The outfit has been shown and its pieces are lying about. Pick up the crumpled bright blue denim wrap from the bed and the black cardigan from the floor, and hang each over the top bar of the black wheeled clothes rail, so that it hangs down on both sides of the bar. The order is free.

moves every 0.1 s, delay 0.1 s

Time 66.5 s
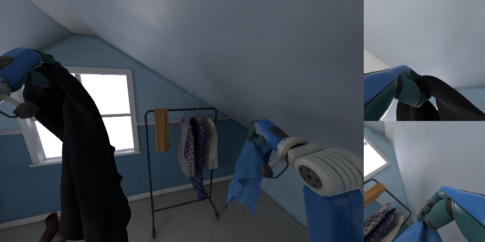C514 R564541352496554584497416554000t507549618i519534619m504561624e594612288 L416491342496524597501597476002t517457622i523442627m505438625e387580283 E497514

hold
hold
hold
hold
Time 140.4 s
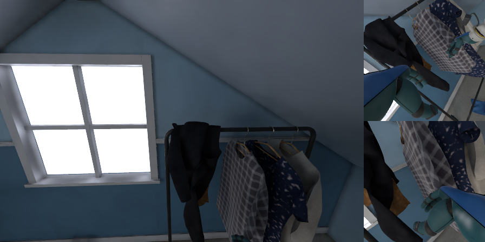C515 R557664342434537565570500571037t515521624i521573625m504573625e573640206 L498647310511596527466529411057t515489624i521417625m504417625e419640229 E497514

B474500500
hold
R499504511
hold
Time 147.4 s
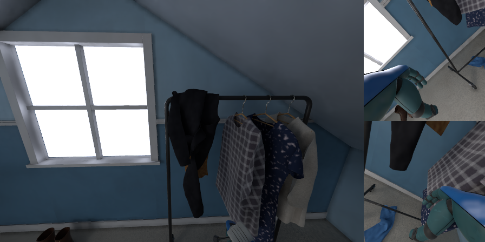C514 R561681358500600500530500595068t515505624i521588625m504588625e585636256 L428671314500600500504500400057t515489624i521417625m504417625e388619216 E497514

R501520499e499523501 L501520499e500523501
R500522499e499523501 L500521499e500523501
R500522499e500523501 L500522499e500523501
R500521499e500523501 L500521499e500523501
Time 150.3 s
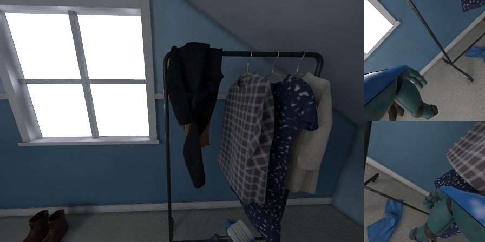C514 R561679358500600500530500595068t515505624i521588625m504588625e585637256 L428669315500600500504500400057t515489624i521417625m504417625e388620217 E497514

hold
L500500499
R500502499 L500502499
R500505500e500506501 L500505499e500506501
R500509500e500511501 L500509500e500511501
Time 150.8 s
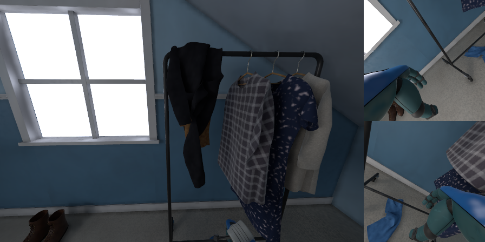C514 R561680358500600500530500595068t515505624i521588625m504588625e585637256 L428670314500600500504500400057t515489624i521417625m504417625e388620217 E497514

R500512500e500515501 L500512500e500515501
R500515499e500517500 L501515500e500517501
R500519499e500520500 L501519499e500521500
R501522499e500522500 L500522499e500523500
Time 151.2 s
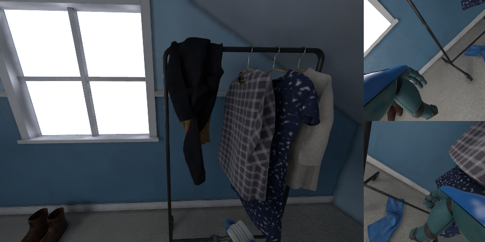C514 R561680358500600500530500595068t515505624i521588625m504588625e585637256 L428670315500600500504500400057t515489624i521417625m504417625e388620217 E497514

R501525500e499523500 L500524499e501524500
R500526500e498523500 L500526499e501524500
R500525499e499523500 L501525499e501524500
R500523499e499523500 L500524500e501524500
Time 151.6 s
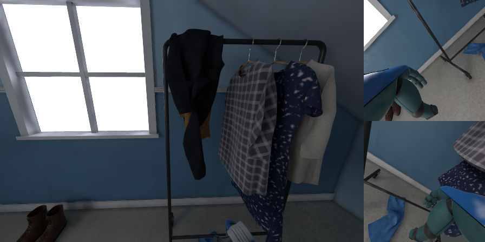C514 R561681358500600500530500595068t515505624i521588625m504588625e585636256 L428671314500600500504500400057t515489624i521417625m504417625e388619217 E497514

R501522499e500523500 L500522500e501523501
R500521500e500523501 L500521499e500523501
R500521500e500523501 L500521499e500523500
R500521499e500523501 L500522499e500523500
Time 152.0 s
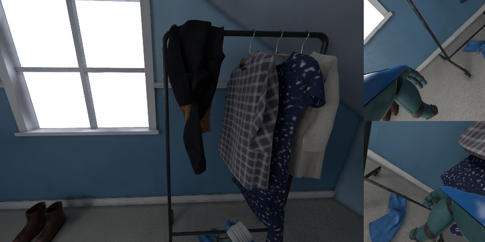C514 R561681358500600500530500595068t515505624i521588625m504588625e585637256 L428671314500600500504500400057t515489624i521417625m504417625e388620217 E497514

R501522499e500523500 L500522500e500523501
R501522499e500523500 L501521499e500523501
R500522500e499523501 L500522500e500523501
R500521500e500523501 L500521499e500523500
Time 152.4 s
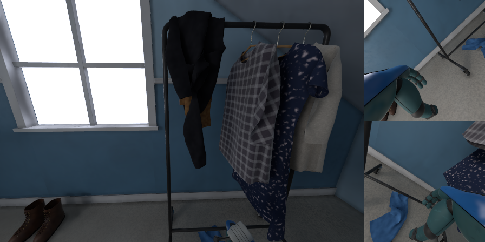C514 R561681358500600500530500595068t515505624i521588625m504588625e585636256 L428671314500600500504500400057t515489624i521417625m504417625e388619217 E497514

R500522500e500523501 L500522500e500524500
R500522499e500523501 L501521499e500524500
R500521499e500523500 L500521500e500523501
R500522499e499523500 L500522499e500523500
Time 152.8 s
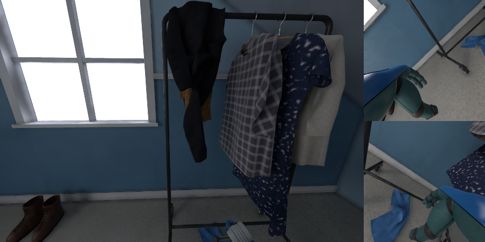C514 R561681358500600500530500595068t515505624i521588625m504588625e585637256 L428671314500600500504500400057t515489624i521417625m504417625e388620217 E497514

R501522500e500523501 L500522500e500523500
R500521500e500523501 L501521499e500523501
R500522500e500523501 L500522500e500523501
R500521499e499523500 L500521500e500523500
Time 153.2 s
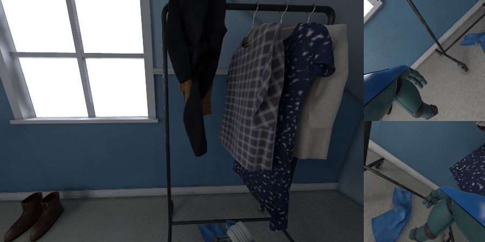C514 R561681358500600500530500595068t515505624i521588625m504588625e585637256 L428671315500600500504500400057t515489624i521417625m504417625e388620217 E497514

R500521499e500522500 L500521500e500523500
R500521500e500522501 L501521499e500523500
R500521500e500523501 L500521499e500523500
R501522500e499523500 L500522499e500523500
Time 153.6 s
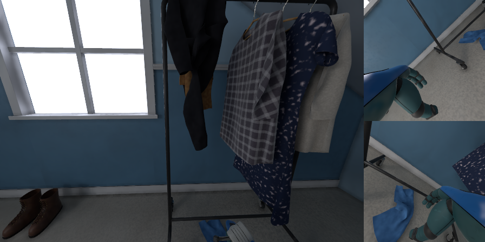C514 R561681358500600500530500595068t515505624i521588625m504588625e585636256 L428671315500600500504500400057t515489624i521417625m504417625e388619217 E497514

R501521499e500522500 L500520500e500522501
R500522499e500522500 L500522500e500522501
R500522500e500522501 L500522500e500523501
R500521500e499523501 L500522499e500523500
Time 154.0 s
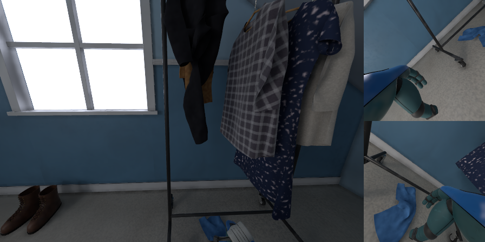C514 R561682358500600500530500595068t515505624i521588625m504588625e585637256 L428671315500600500504500400057t515489624i521417625m504417625e388620217 E497514

R500520500e500523501 L500521499e500523500
R500521499e500523500 L500521500e500523500
R500521500e500522501 L500520500e500523501
R500522500e500523500 L501522500e500523501
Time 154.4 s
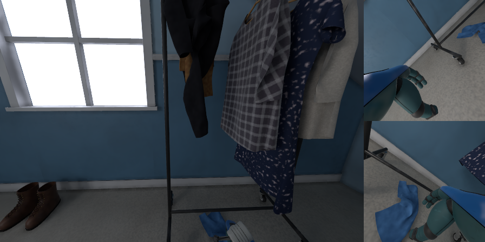C514 R561681358500600500530500595068t515505624i521588625m504588625e585636256 L428671315500600500504500400057t515489624i521417625m504417625e388619217 E497514

R500521500e500523501 L501521500e500523500
R501522499e500523500 L500521500e500523500
R501521499e500523500 L500521500e500523500
R500521500e500523501 L500521499e500523500
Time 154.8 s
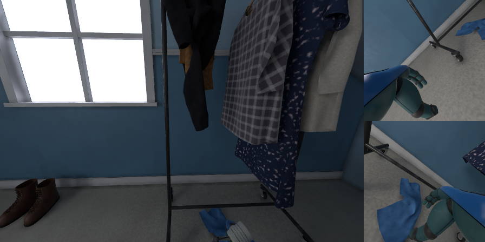C514 R561681358500600500530500595068t515505624i521588625m504588625e585637256 L428671315500600500504500400057t515489624i521417625m504417625e388620217 E497514

R500519500e500523501 L500519499e499522500
R500516500e501522501 L500516500e498521501
R500512500e501518501 L500513500e499517501
R500509500e500512501 L500509500e499512501
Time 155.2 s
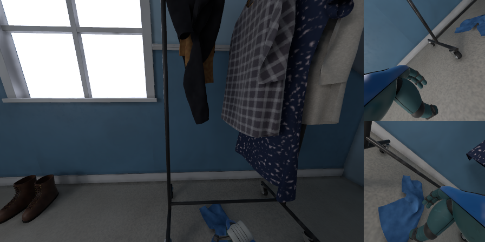C514 R561680358500600500530500595068t515505624i521588625m504588625e585637256 L428670315500600500504500400057t515489624i521417625m504417625e388620217 E497514

R500505500e499506501 L500504500e500506500
Re499503500
hold
hold
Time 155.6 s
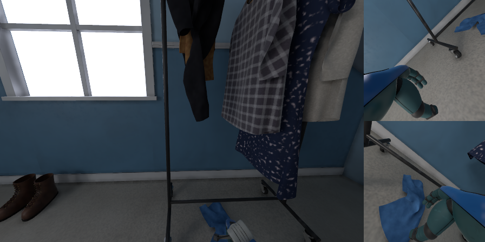C514 R561679358500600500530500595068t515505624i521588625m504588625e585637256 L428669315500600500504500400057t515489624i521417625m504417625e388620217 E497514

hold
R501507501500501500500
R502515502500503500500
R503523504500505500500
R503527505500507500500
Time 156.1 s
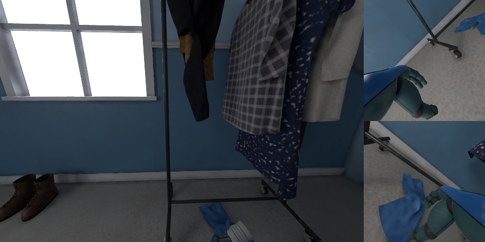C514 R562682358500600500532500595068t515505624i521588625m504588625e584637256 L428669315500600500504500400057t515489624i521417625m504417625e388620217 E497514

R504532506500507500500
R505535507500508500500
R505537507500508500500
R504536507500508500500
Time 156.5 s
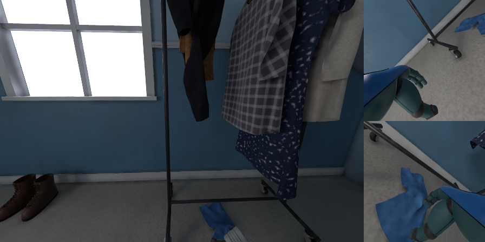C514 R563695361500600500541500591068t515505624i521588625m504588625e579638259 L428669315500600500504500400057t515489624i521417625m504417625e388620217 E497514

R504536506500507500500
R503532505501506500500
R503528503501505500500
R501523503501504500500
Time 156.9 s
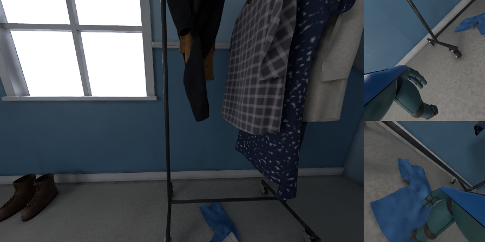C514 R565710363500600499550501587068t515505624i521588625m504588625e572638264 L428669315500600500504500400057t515489624i521417625m504417625e388620217 E497514

R501520502
R500516501500501500500
R501514499
R501511500
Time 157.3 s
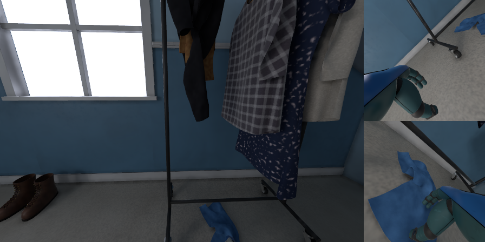C514 R565719364500600499553501585068t515505624i521588625m504588625e568636269 L428669315500600500504500400057t515489624i521417625m504417625e388620217 E497514

R500509500
R500507500
hold
hold
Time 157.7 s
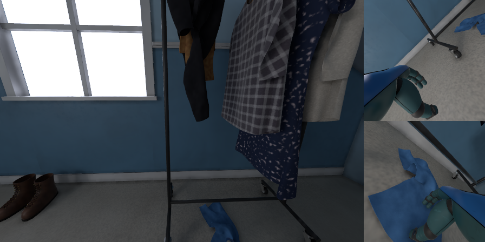C514 R566722365500600500553500585068t515504624i521588625m504587625e567636271 L428669315500600500504500400057t515489624i521417625m504417625e388620217 E497514

hold
Rt500506500i500495500m500495500
hold
Ri500495500
Rt501506500i500495500m501495500
Rt501506500i500495500
Rt501501500i500495500m501495500
Ri500495500
Ri500495500m500495500
Ri500495500
Ri501500500m500496500
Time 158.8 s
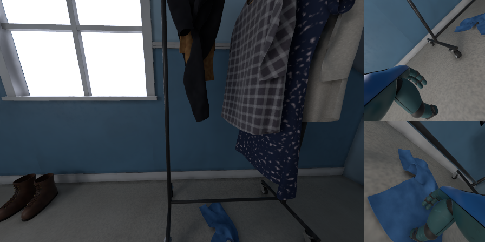C514 R566722365500600500553500585060t515506624i521581625m504580625e567636271 L428669315500600500504500400057t515489624i521417625m504417625e388620217 E497514

Rm500496500
Rm500496500
hold
Rm500495500
hold
Rt501509500i499495500m500498500
Rt502524498i499486498m500494499
R499504497t503538493i499477495m500489497
Rt503540490i499476494m500486496
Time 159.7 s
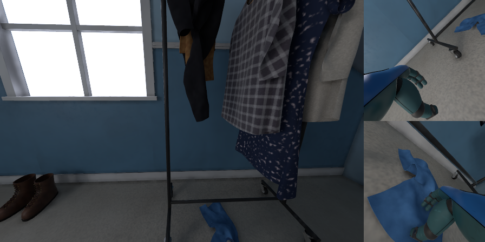C514 R566722365500600500553500585051t515510624i521577625m504577625e567636271 L428669315500600500504500400057t515489624i521417625m504417625e388620217 E497514

Rt503534490i500482495m500486497
Rt502519493i500487496m500487498
Rt501514495i500488497m500489499
Rt501516493i499486496m501489498
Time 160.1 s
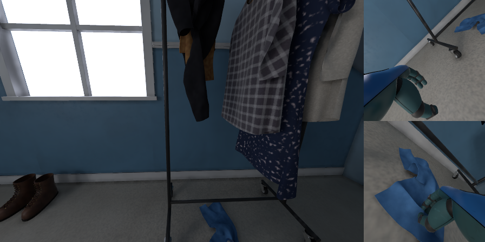C514 R566723364500600500553500585002t518542619i521557621m504561622e567636271 L428669315500600500504500400057t515489624i521417625m504417625e388620217 E497514

Rt501517492i499484495m501491499
Rt501519491i499483494m500493499
Rt502521491i499482493m500493499
Rt502522489i499481492m500492497
